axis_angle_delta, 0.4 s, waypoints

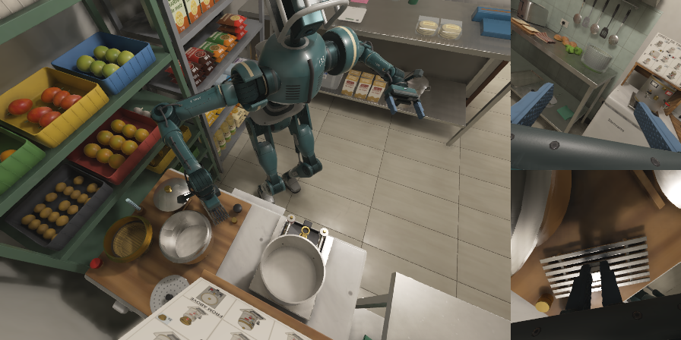R 299 -528 39, -1 -3 -100, -99 -10 1, 13. L 404 286 207, 86 -51 -7, -48 -84 25, 110. Base. Camera 716 -508 863, -49 21 -84, 48 88 -6

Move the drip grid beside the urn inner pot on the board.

right position: 0.0 0.0 0.0; rotation: 0.03 0.11 -0.99 0.7; gripper: 2.8
left position: 0.0 0.0 0.0
base: 0.0 0.0 0.0
